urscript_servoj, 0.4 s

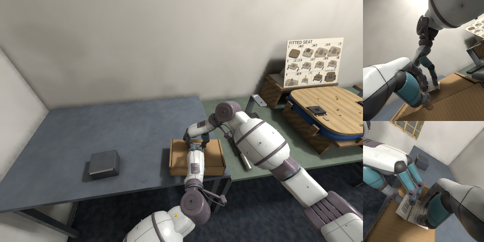R joints 50 27 -42 96 70 -79 -45, 632 -24 105, 0 0 -100, 4 100 0, 30, tips 23 31 154, 30 82 155, 7 82 155. L joints 13 15 -48 118 -63 -61 72, 564 -23 117, 72 4 -69, -68 -12 -72, 21, tips 24 -33 154, 34 -75 154, 9 -75 154. Torso joints 539. Base. Head 5 44. Camera 147 7 741, 72 6 -69, 9 -100 0
servoj([0.8729, 0.4779, -0.7416, 1.6723, 1.2274, -1.3726, -0.7849]) # right
rq_move(190) # right
set_thumb([0.023, 0.031, 0.154]) # right
set_index([0.030, 0.082, 0.155]) # right
set_middle([0.007, 0.082, 0.155]) # right
servoj([0.2270, 0.2700, -0.8360, 2.0516, -1.0946, -1.0698, 1.2531]) # left
rq_move(209) # left
set_thumb([0.024, -0.033, 0.154]) # left
set_index([0.034, -0.075, 0.154]) # left
set_middle([0.009, -0.075, 0.154]) # left
set_torso([0.539])
set_base([0.000, 0.000, 0.0000])
set_head([0.0859, 0.7679])

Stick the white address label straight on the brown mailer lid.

servoj([0.8735, 0.4770, -0.7419, 1.6659, 1.2255, -1.3692, -0.7921]) # right
rq_move(193) # right
set_thumb([0.019, 0.034, 0.154]) # right
set_middle([0.006, 0.082, 0.155]) # right
servoj([0.2196, 0.2779, -0.8503, 2.0730, -1.0982, -1.0871, 1.2481]) # left
rq_move(207) # left
set_thumb([0.021, -0.032, 0.154]) # left
set_index([0.034, -0.075, 0.155]) # left
set_torso([0.538])
